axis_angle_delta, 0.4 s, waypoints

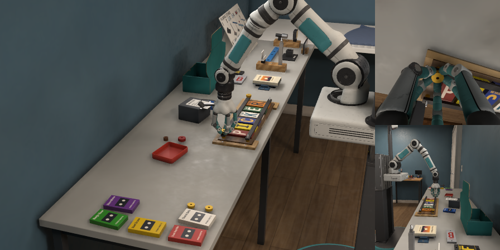R 557 -77 56, 0 0 -100, -59 -81 0, 20, tips 0 -18 145, 18 -5 147, 10 15 147, -11 15 147, -17 -5 146. Base. Camera -37 2014 1078, 31 -85 -42, -94 -34 -1

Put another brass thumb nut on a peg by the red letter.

position: 0.0 0.0 -0.1; rotation: 0.00 0.00 -1.00 44.8; gripper: 2.0; thumb: 0.0 -0.1 0.0; index: 0.0 0.1 0.0; middle: 0.0 0.1 0.0; ring: 0.0 0.0 0.1; little: -0.1 0.0 0.0
base: 0.0 0.0 0.0
